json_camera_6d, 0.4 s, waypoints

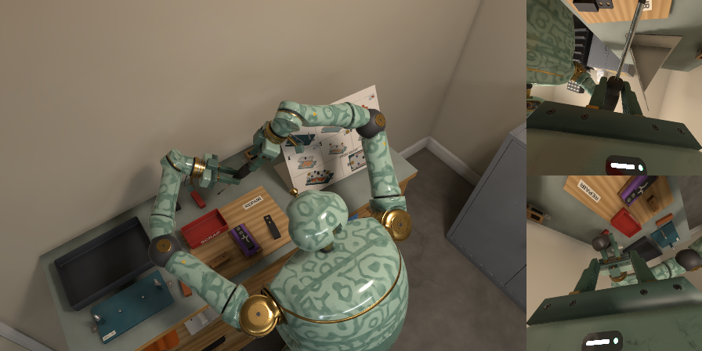R -29 -48 1237, -49 54 68, -2 78 -63, 55. L -90 6 1345, 92 22 34, -4 -78 63, 26. Base. Camera 1269, -6 -60 -79
{"right": {"position": [-0.029, -0.048, 1.237], "rotation": [0.872, 0.318, 0.372, -0.016, 0.778, -0.628], "gripper": 0.055}, "left": {"position": [-0.090, 0.006, 1.345], "rotation": [-0.400, 0.591, 0.700, -0.044, -0.776, 0.630], "gripper": 0.026}, "base": [0.000, 0.000, 0.000]}

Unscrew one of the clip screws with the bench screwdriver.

{"right": {"position": [-0.031, -0.050, 1.238], "rotation": [0.870, 0.325, 0.372, -0.024, 0.780, -0.625], "gripper": 0.055}, "left": {"position": [-0.089, 0.010, 1.321], "rotation": [-0.262, 0.588, 0.766, -0.006, -0.794, 0.608], "gripper": 0.000}, "base": [0.000, 0.000, 0.000]}
